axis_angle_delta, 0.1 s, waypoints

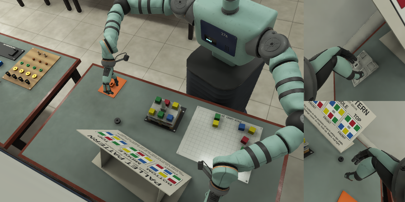R 560 -248 149, -5 14 -99, 94 33 0, 38, tips 12 13 105, 18 64 105, 3 64 105. L 653 388 89, -1 -1 -100, -93 -37 1, 38, tips 13 -14 104, 17 -64 105, 4 -64 105. Base. Camera 826 419 1008, -32 -46 -83, -71 69 -11

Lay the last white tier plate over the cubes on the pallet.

right position: -0.1 -0.1 0.0; rotation: 0.97 -0.26 0.00 0.6; gripper: 3.9; thumb: 0.0 0.0 0.0; index: 0.1 0.0 0.0
left position: 3.1 3.9 -3.3; rotation: 0.48 -0.88 0.02 0.4; gripper: 3.9; thumb: 0.0 0.0 0.0; index: 0.1 0.0 0.0
base: 0.0 0.1 -0.1
